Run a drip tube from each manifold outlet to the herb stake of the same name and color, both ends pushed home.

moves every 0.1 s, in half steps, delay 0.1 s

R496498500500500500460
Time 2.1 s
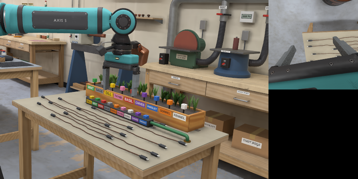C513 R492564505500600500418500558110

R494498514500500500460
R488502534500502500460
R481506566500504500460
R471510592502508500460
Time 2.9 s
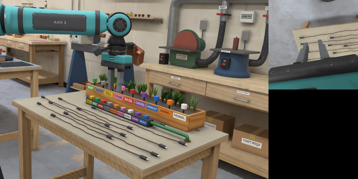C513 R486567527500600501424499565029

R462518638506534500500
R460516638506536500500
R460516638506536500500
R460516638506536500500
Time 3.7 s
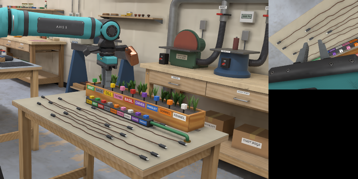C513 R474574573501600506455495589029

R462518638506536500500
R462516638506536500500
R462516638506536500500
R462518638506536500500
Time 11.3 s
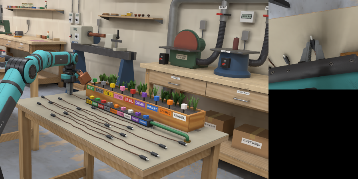C513 R402628740500600500564501577013

hold
hold
hold
R500496498502500500516
hold
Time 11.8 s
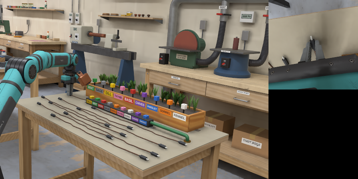C513 R401629740500600500564501577013

hold
hold
R502496496504500506500
R502496496512500516500
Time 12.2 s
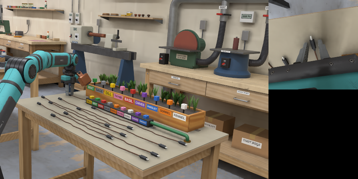C513 R401629741500600500564500577029

R502494496522500526500
R502494496528500532500
R502492496528500534500
R502494496526500532500
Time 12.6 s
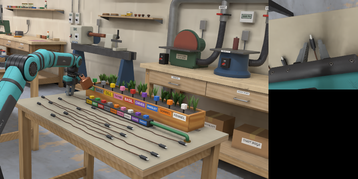C513 R402629740486598512564500577029

R504494496522500526500
hold
hold
hold
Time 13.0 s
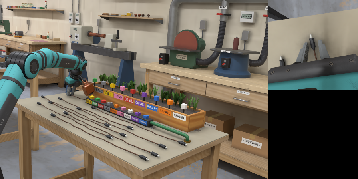C513 R402629740473594523564500577029

hold
hold
R496500498
R494504498500500500471
hold
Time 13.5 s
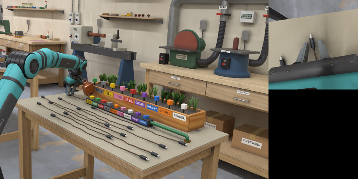C513 R402629740473593523564500577027

hold
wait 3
R498480498
R498458498500498498500
R500438496500492488500
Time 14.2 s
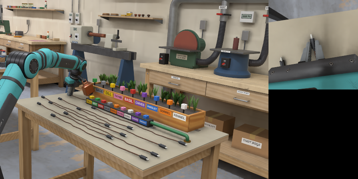C513 R401629740473593523564500577012

R502432496500486478500
R502442496498480468500
R502450498498476462500
R502458496497474458500
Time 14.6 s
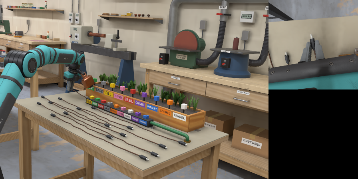C513 R401619740481596521559494581012

R500460496499474456500
R502464494499474456500
R502464494499474456500
R504466492497474456500
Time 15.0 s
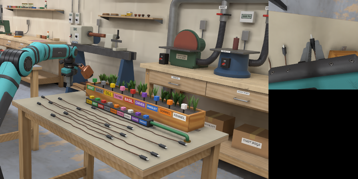C513 R401613740501598518543483589012

R506466490497474456500
R510470482497474456500
R520474472499474458500
R529476454499474458500
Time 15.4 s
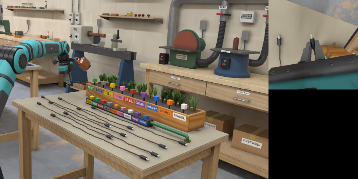C513 R402609739523596519524476594012

R539480442499474458500
R545484433499474456500
R547486429497474456500
R547490429497474456500
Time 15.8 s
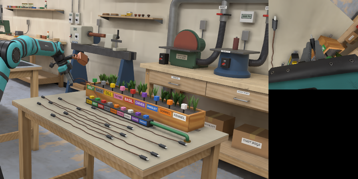C513 R408606731542588523503473596012

R547490427497474458500
R549492427497474458500
R549490427499474458500
R549492429499474456500
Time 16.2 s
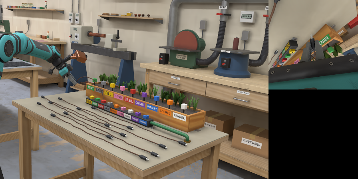C513 R416605719559575530482477596012

R549494429499474456500
R551494431497474456500
R553496431497474458500
R557496435497474458500
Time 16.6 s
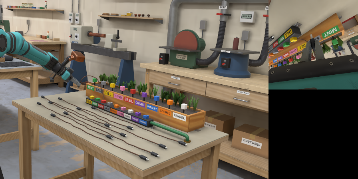C513 R424604708571559539463484591012

R561500437498474460500
R569506447498478466500
R578512461500484474500
R572516483
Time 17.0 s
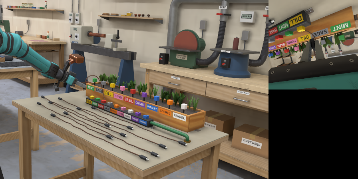C513 R434604698576543549447496585012

R558516501
R534510508
hold
hold
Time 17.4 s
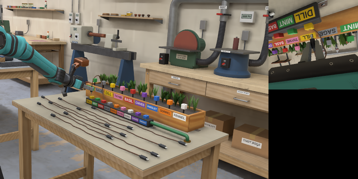C513 R444607697577538552444500583012

hold
hold
hold
hold
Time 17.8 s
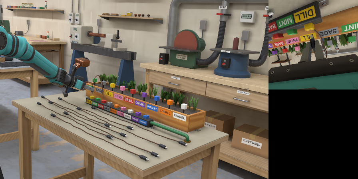C513 R445607697577538552444500583012

hold
hold
hold
hold
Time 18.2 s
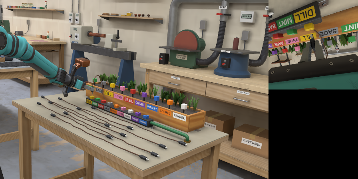C513 R445607697577538552444500583012

hold
hold
hold
hold
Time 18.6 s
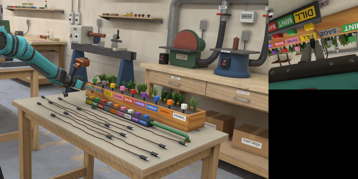C513 R445607697577538552444500583012

hold
hold
hold
hold
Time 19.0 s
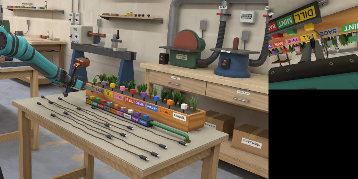C513 R445607697577538552444500583012

hold
hold
hold
hold
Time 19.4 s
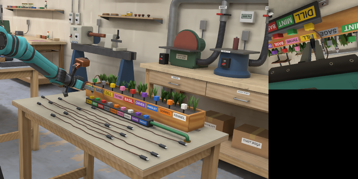C513 R445607697577538552444500583012

hold
hold
hold
hold
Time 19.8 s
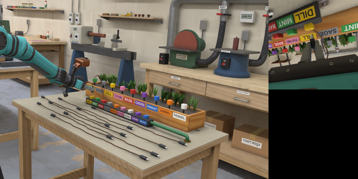C513 R445607697577538552444500583012

R500502496
R498508496500498498500
R498514496
R498516496
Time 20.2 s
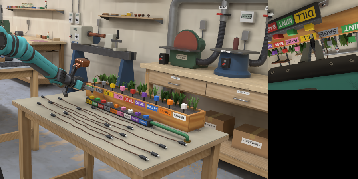C513 R445608697577538552444500583012

R500518498
R500520498
R500520498
R500520498
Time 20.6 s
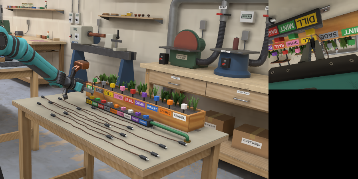C513 R445611697577537552443500582012

R502524498
R502526498
R502526498
R502522498
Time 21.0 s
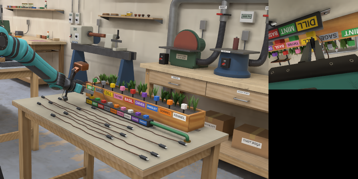C513 R445612697577535553443500582012

R502508498
R502502498
R502498498
R502496498
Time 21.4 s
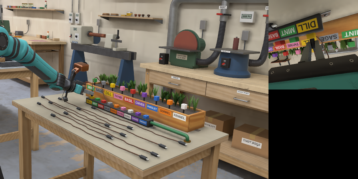C513 R445613697577536553443500582012

R500494498
hold
hold
R500494498500500500512
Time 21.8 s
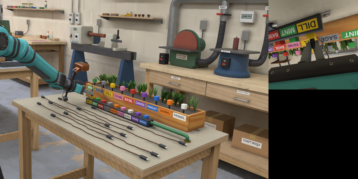C513 R445613697576538552443500582012

hold
hold
hold
R498496496
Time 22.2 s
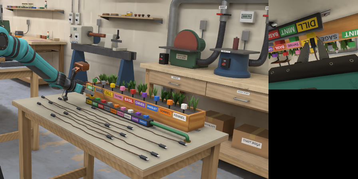C513 R445613697576538552443501582024

R484488484
R468476472
R455450457498500504500
R457428449494498508500
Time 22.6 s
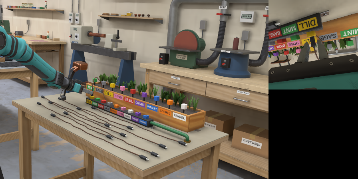C513 R441611695576538552443501582024

R489408446486496516500
R525400452480492522512
R569414451476490526500
R595436449474488528500
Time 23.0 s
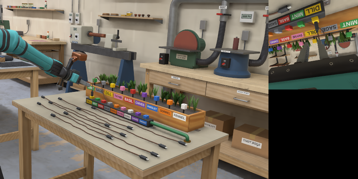C513 R441597686571548550441502581035

R613460443474488528500
R619476441474488530500
R623488439474488530500
R623494439472488530500
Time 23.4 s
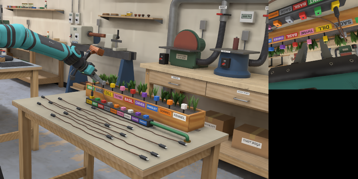C513 R459591677559567546436504577036

R623500437472488528500
R621500437472488528500
R623504437472488528500
R623504437472488530500
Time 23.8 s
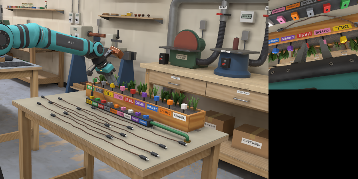C513 R479591667543582537430504571036

R623506439472488530500
R623508439474488528500
R621512439474488528500
R621520439474490526500
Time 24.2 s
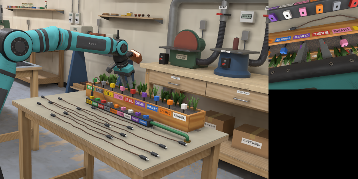C513 R500592657526593526425502566036

R613534443478492522500
R599548449482494516500
R568558463
R538558478
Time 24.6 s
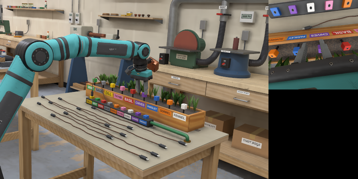C513 R519599648512598516421500562036

R514542490
R502520496500500500500
hold
hold
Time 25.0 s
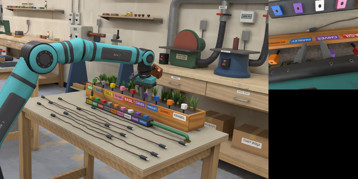C513 R522605646511598515421500562036

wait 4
R496496502
R494496502
hold
hold
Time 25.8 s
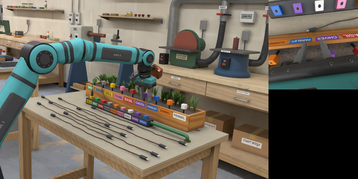C513 R522606646511598515421500562036

hold
R496492498504500496500
R494486494510500492500
R492484492518500486500
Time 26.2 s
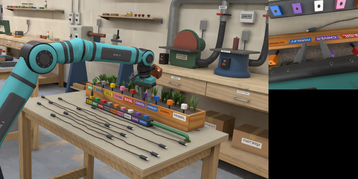C513 R522606646512598516421500562036

R492488490522500482500
R492502492526502480500
R494514494528502478500
R494524496530500476500
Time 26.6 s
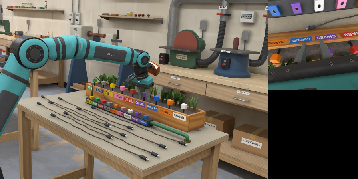C513 R521605645522594527421500562036

R494534498530500476500
R496552498522500482500
R496572498
R498580498
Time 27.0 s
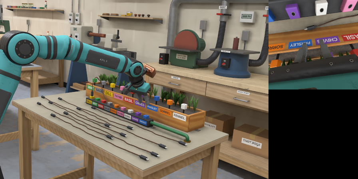C513 R520611645533585541422500562036

R498578498
R496562498
R496548498
R498536500
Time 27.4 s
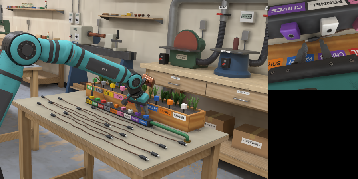C513 R520624644533585542422500562036

R498524500
R498514500
hold
hold
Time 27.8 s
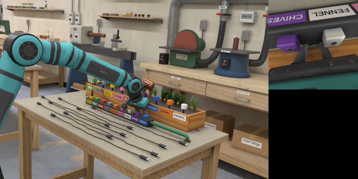C513 R520629644533585542422500562036

hold
R498498500500500500464
hold
hold
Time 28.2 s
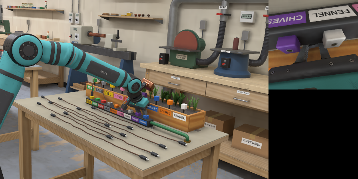C513 R520629644533585542422500562027

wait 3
R498478500
R498458498
R494428494
R488410486
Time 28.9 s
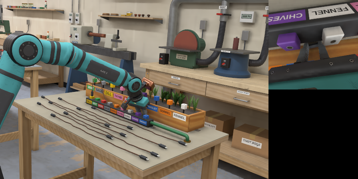C513 R520627644533585541422500562027

R470406464500504500500
R451418441500508500500
R433448421500510500500
R423478407500510500500
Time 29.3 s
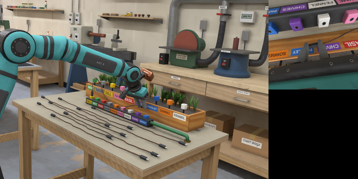C513 R517613640534585541423500563027

R419504401500510500500
R419520401500510500500
R425536409498510500500
R435552423498510500500
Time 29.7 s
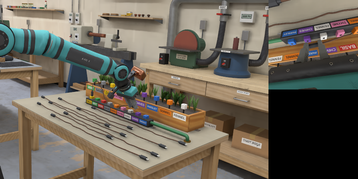C513 R504612624536584540427500568027

R457568449
R478574474500506500500
R492566490
R496550498
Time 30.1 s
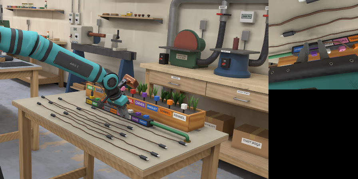C513 R496622614538585537430500571027

R496528498
hold
hold
hold
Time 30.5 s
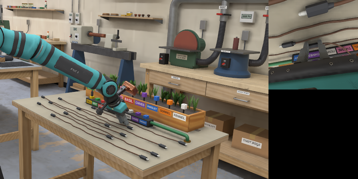C513 R496629614538585537430500572027

hold
R498496500500500500511
hold
hold
hold
